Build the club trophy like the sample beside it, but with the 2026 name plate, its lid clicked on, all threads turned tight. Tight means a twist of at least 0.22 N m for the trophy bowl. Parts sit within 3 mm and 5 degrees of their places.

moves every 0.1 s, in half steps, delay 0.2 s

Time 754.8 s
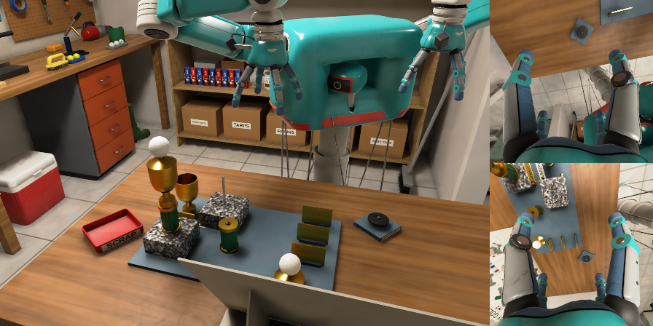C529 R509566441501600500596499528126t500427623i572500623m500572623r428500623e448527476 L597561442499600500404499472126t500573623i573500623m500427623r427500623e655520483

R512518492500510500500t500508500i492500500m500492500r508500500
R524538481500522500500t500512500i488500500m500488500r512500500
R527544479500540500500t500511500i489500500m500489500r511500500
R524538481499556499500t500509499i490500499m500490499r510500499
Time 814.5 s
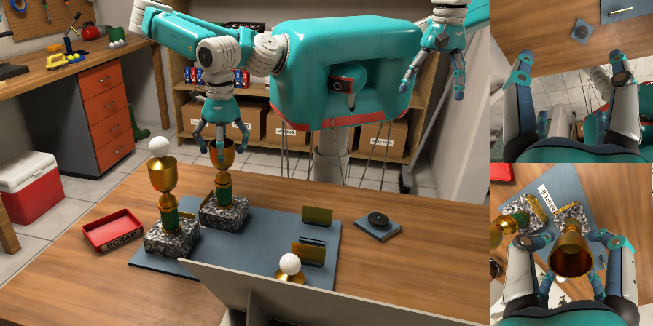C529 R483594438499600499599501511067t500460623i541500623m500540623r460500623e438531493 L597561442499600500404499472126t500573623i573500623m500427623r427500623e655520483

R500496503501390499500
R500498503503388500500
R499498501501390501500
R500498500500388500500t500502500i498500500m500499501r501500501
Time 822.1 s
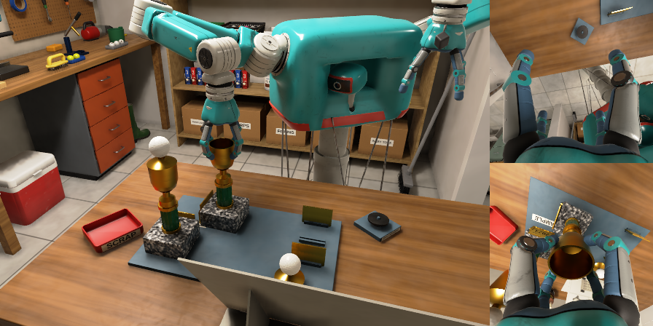C529 R483595438499600498576500435052t500467622i533500622m500533622r467500622e438531493 L597561443499600500404499472126t500573623i573500623m500427623r427500623e655521483

R500506500499548499500
R500504500499542499500
R500504500499540499500
R500506500499540499500
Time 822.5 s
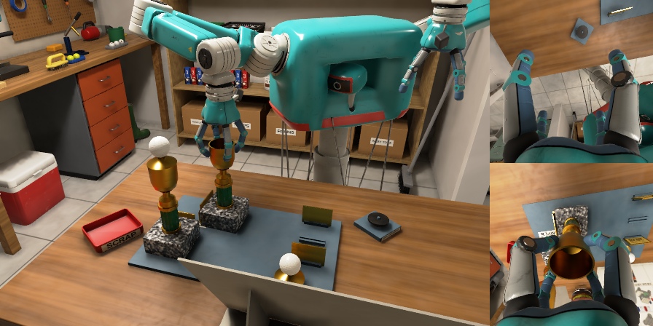C529 R483595438499600499530499405052t500467622i533500622m500533622r467500622e438531493 L597561443499600500404499472126t500573623i573500623m500427623r427500623e655521483

R500506500500540500500
R500504500500540500500
R499504501497538500500
R499506501497540500500
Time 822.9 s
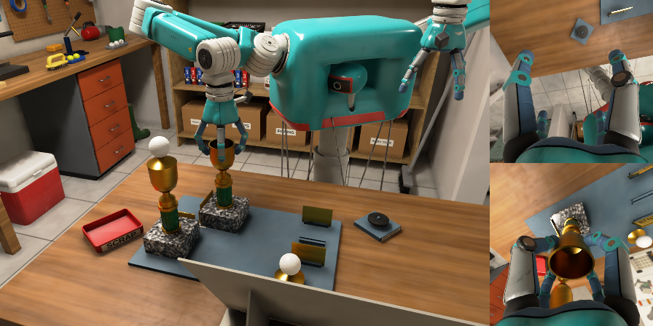C529 R483595438499600499504499400052t500467622i533500622m500533622r467500622e439531493 L597561443499600500404499472126t500573623i573500623m500427623r427500623e655521483

R500506500499540499500
R500504500500540500500
R499504501499540501500
R499506501497540500500
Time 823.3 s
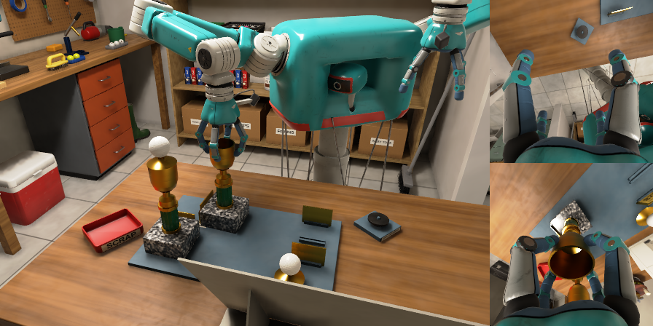C529 R483595438499600499475499403052t500467622i533500622m500533622r467500622e439531493 L597561443499600500404499472126t500573623i573500623m500427623r427500623e655521483

R499506501499540499500
R499504501500540500500
R499506501499540501500
R499506501499540501500
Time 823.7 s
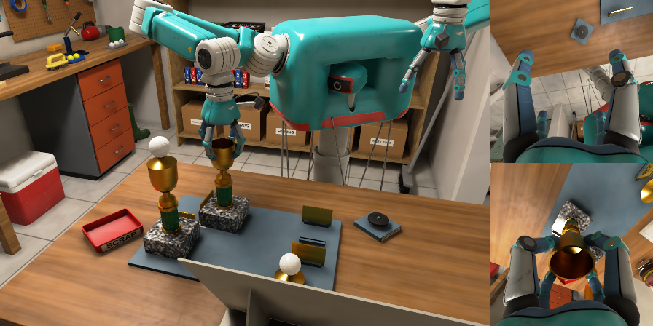C529 R483595438500600499445499417052t500468622i533500622m500533622r467500622e439531493 L597561443499600500404499472126t500573623i573500623m500427623r427500623e655521483

R499506501499540499500
R499504501499540499500
R499506501499540501500
R499506501499540501500
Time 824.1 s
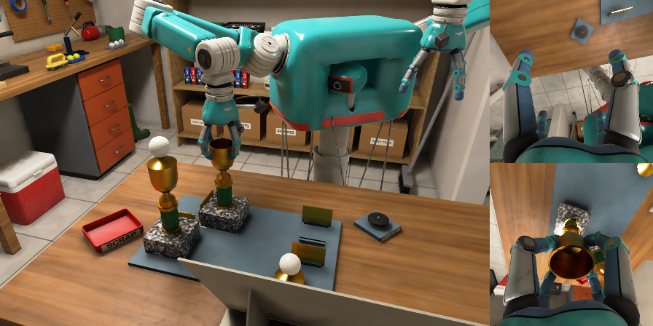C529 R483595438500600499426499433052t500468622i533500622m500533622r467500622e439531493 L597561443499600500404499472126t500573623i573500623m500427623r427500623e655521483

R499504501499540501500
R499504501500542500500
R499506501500542500500
R499506501499542501500
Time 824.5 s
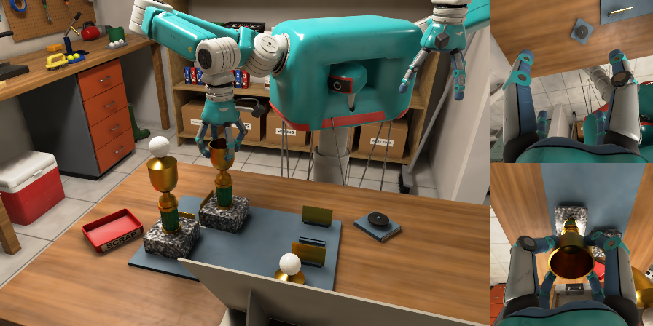C529 R483595437499600499408499461052t500468622i533500622m500533622r467500622e439531493 L597561443499600500404499472126t500573623i573500623m500427623r427500623e655521483

R500504503499536501500
R499506501499526501500
R499506501500520500500
R500504503500516500500
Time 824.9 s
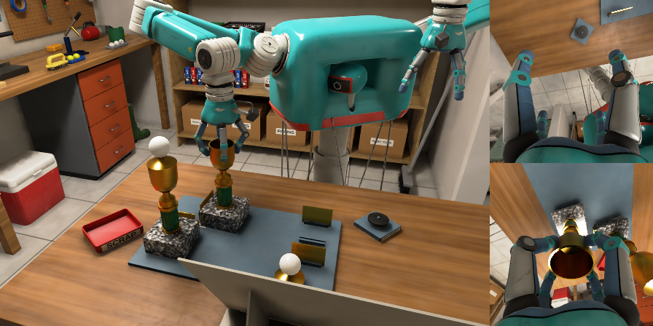C529 R483595437499600499401499487052t500468622i533500622m500533622r467500622e439531493 L597561443499600500404499472126t500573623i573500623m500427623r427500623e655521483

R500498500500498500500
hold
hold
hold
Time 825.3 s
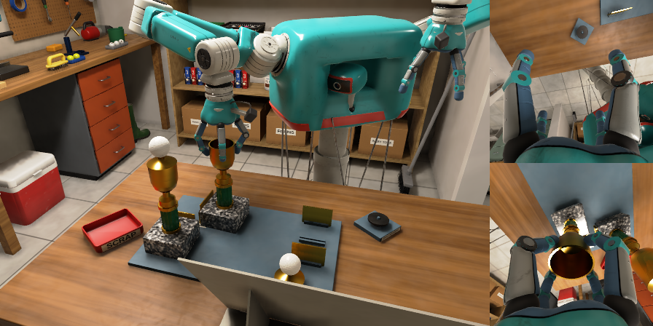C529 R483595437500600499401500490052t500467622i533500622m500533622r467500622e439531493 L597561442499600500404499472126t500573623i573500623m500427623r427500623e655521483

hold
Rt500519493i473500489m500472488r528500489
Rt500507498i489500497m500488497r511500497
Rt500499500i501500500m500501500r499500500
Rt500498500i502500500m500502500r498500500
Rt500497500i503500500m500503500r497500500
Rt500497500i503500500m500503500r497500500
hold
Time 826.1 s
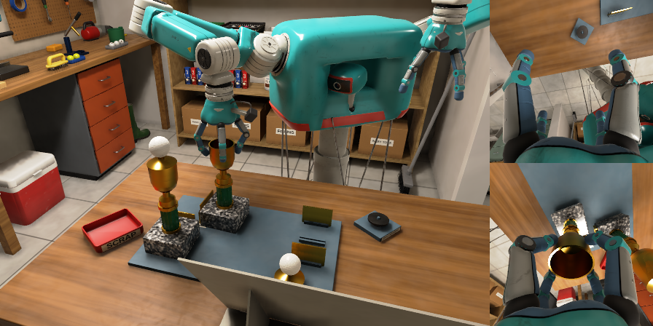C529 R483595437500600499401500490057t500465622i535500623m500536623r464500622e439531493 L597561443499600500404499472126t500573623i573500623m500427623r427500623e655520483

Ri502500500r499500500
R499496501t500496500i504500500m500503500r497500500
R499476501t500495501i505500501m500504501r496500501
R500452500t500502501i498500501m500497501r502500501
R509434486t500506500i491500499m500491499r509500499
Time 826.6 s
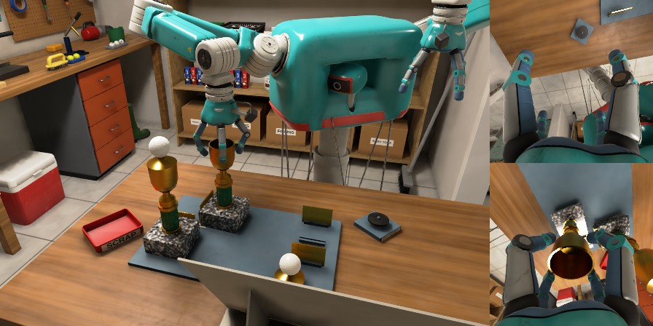C529 R483595437500600499401500490063t500462622i538500622m500538623r462500622e439531493 L597561442499600500404499472126t500573623i573500623m500427623r427500623e655520483

R520428471t500502500i498500500m500498500r502500500
R535462450t500505499i493500499m500493498r507500499
R546504432t500500501i501500500m500501500r499500500
R549536426500498500500
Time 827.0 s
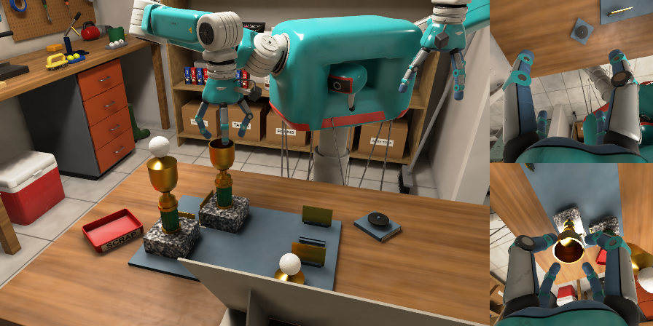C529 R486581433500600498401500490058t500464623i535500623m500535623r465500623e439533490 L597561443499600500404499472126t500573623i573500623m500427623r427500623e655520483

R548550430500496500500r498500501
R545556436500492500500
R545558436499490501500
R545558433499490501500
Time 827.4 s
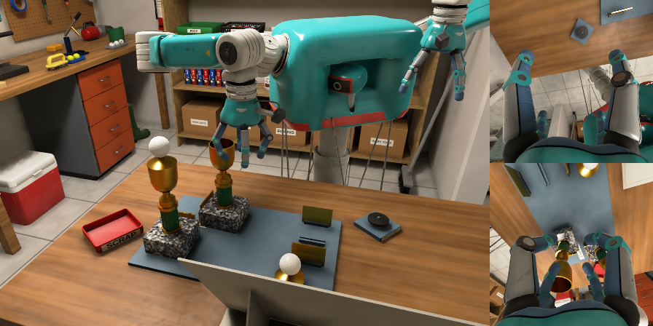C529 R495588419500600499401500488057t500464624i535500623m500535623r465500623e445547470 L597561442499600500404499472126t500573623i573500623m500427623r427500623e655521483

R545556433500490500500
R545556436500490500500
R543556437500490500500
R542554439499490499500
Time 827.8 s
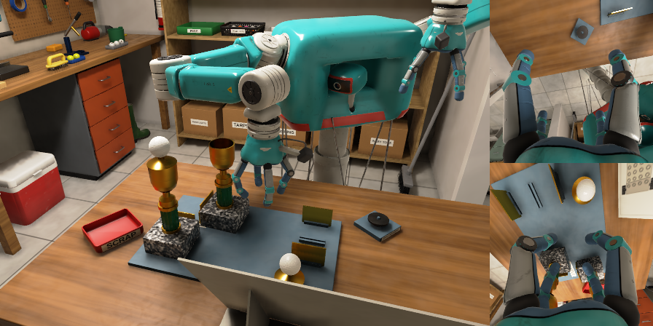C529 R506602402499600500402499480058t500464624i536500623m500535623r464500623e456558456 L597561442499600500404499472126t500573623i573500623m500427623r427500623e655520483

R540554443497492500500e559526464
R529548455499494501500
R523538466
R514528480
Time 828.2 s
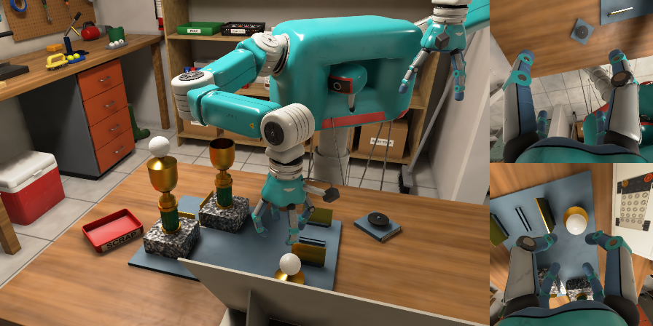C529 R515615389499600500404499474058t500464624i536500623m500535623r464500623e469566447 L597561442499600500404499472126t500573623i573500623m500427623r427500623e655521483

R506518492
R501510499
R501504501
hold
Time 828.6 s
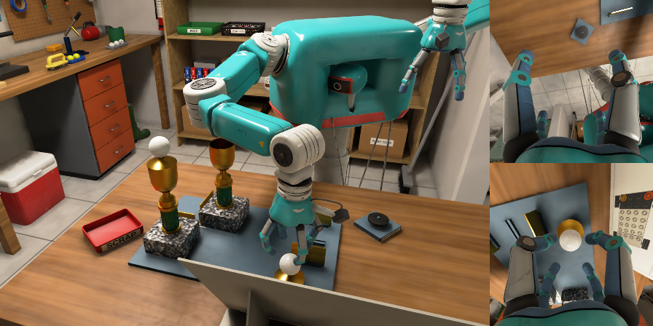C529 R518621385499600500404499473058t500464624i536500623m500535623r464500623e476569444 L597561442499600500404499472126t500573623i573500623m500427623r427500623e655521483

hold
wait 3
R497496503
hold
hold
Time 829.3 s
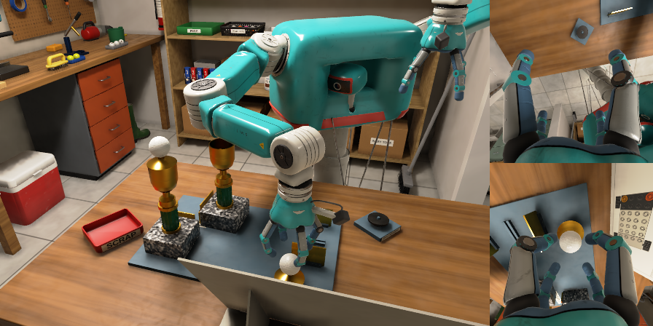C529 R518622384499600500404499473058t500464624i536500623m500535623r464500623e476570444 L597561442499600500404499472126t500573623i573500623m500427623r427500623e655521483

hold
R503510503
R505524503
R504532504
R500532503t500504500i497500501m500497501r503500500
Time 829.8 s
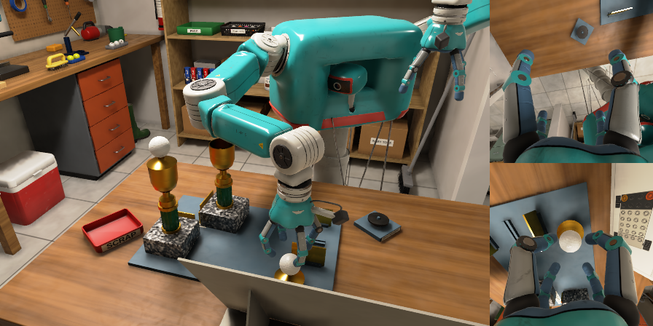C529 R518622385499600500404499473058t500464624i536500623m500535623r464500623e476570444 L597561442499600500404499472126t500573623i573500623m500427623r427500623e655521483

R499526501t500505499i495500500m500495500r506500499
R500518503t500514496i482500495m500482495r519500494
R500508503t500504499i495500499m500495499r505500499
Rt500498501i503500501m500503501r497500501
